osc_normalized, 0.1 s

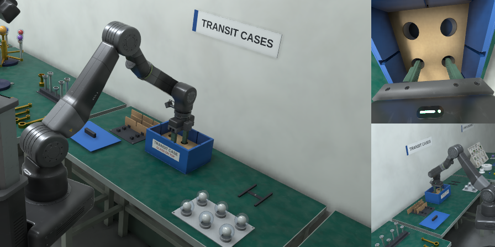R 567 -273 865, 0 0 -100, 95 -31 0, 58. Base. Camera -908 -827 1729, 84 31 -44, 39 -91 11

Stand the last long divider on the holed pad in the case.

[0.005, 0.007, 0.126, 0.000, 0.000, 0.000, -0.06, 0.000, 0.000, 0.000]
